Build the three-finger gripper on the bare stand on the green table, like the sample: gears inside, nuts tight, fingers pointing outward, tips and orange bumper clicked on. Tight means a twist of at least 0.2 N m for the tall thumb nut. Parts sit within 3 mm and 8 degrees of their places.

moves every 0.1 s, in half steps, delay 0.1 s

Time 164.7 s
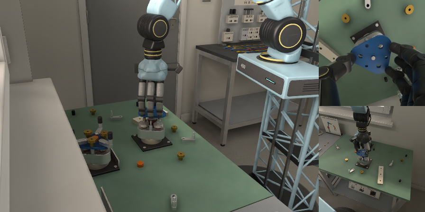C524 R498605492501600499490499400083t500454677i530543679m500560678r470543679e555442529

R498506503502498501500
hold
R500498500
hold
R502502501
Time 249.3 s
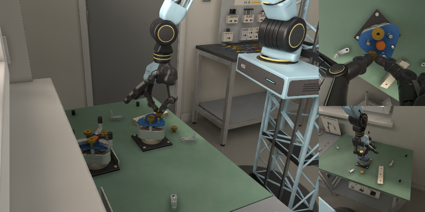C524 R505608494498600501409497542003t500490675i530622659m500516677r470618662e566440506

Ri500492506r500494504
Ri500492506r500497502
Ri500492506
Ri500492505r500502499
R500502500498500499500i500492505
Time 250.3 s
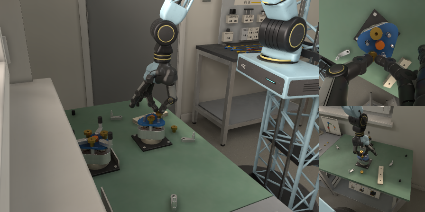C524 R505608494497600501414497550002t500490675i530601674m500516677r470607670e565440505

R501516498501540498500i500502499r500496502
R500514500499532497500i500501499r500495503
R500514500498524499500i500498501r500494503
R502514501500518500500i500499500
R503514499500518500500i500498501
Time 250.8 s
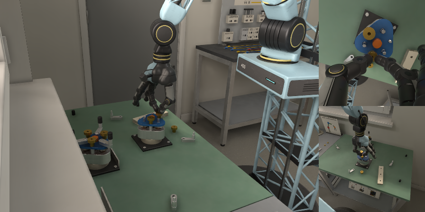C524 R505608494498600501429498571002t500490675i530601674m500516677r470601674e567441502

R501514498500518500500i500498501r500496501
R500500500500496500500
Ri500498501r500497501
hold
hold
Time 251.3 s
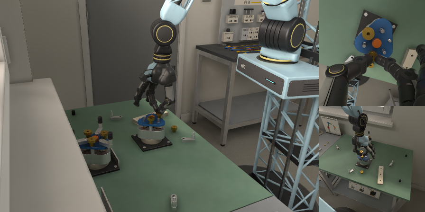C524 R505608494498600502431497572002t500490675i530598675m500516678r470595676e567441501

hold
Rt500523487m500461478r500501500
Rt500513492i500508495m500473486r500510495
R500498500t500497499i500520487m500492497r500517491
R500496500t500488501i500520487m500504500r500522487
R500492500t500487502i500517488m500505501r500519487
R500488500t500489502i500511491m500506501r500513490
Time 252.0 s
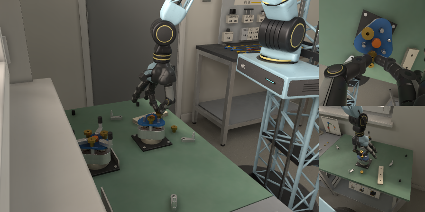C524 R505608495498600502431497572005t500487674i530614665m500515677r470611668e567441501

Rt500495501
Ri500503497m500501500r500504496
hold
Rr500502498
R502498501t500499500m500501500r500503497
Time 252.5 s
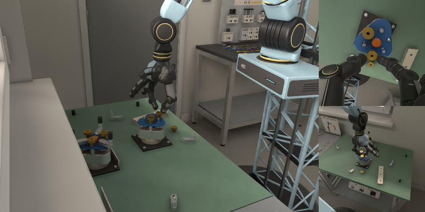C524 R505607494498600502431497572020t500478676i530624657m500520678r470622660e568440502

R509492508501502498500t500495500m500505500
R517488518499506497500t500492500m500508500r500504496
R528504530498508499500
R536530540498512499500m500504500
R543558547498514499500
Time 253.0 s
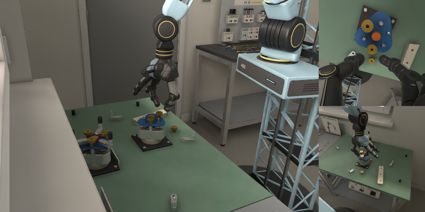C524 R508606498499600501433498574032t500471676i530625657m500527678r470621660e570438504

R547574549498514499500
R543580547498514499500
R537572538498512499500
R524556525
R515538514500504500500
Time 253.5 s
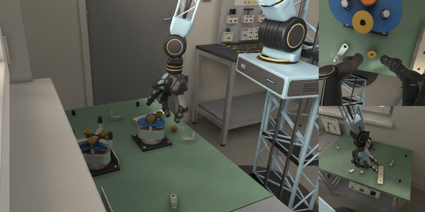C524 R519623509500600500443500582035t500470676i530625657m500528678r470621660e556445509

R505518503500502500500
hold
hold
R500500500
R500502500
